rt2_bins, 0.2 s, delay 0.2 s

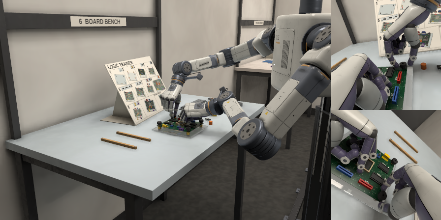R 501 -245 40, 0 0 -100, 55 83 0, 12, tips 11 28 124, 20 65 126, 6 45 70, -10 41 62, -22 41 56. L 450 -179 30, 31 -51 -80, -92 5 -39, 0, tips 21 -44 81, 17 -51 125, 6 -44 74, -10 -40 66, -22 -39 59. Base. Camera 573 1092 433, -3 -96 -27, -100 3 0

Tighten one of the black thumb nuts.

0 128 128 128 128 128 128 255 134 134 127 125 122 126 128 128 128 128 128 128 128 128 128 128 128 128 128 128 128 255 128 128 128 128 128 128 128 128 128 128 128 128 128 128 128 128 128 128
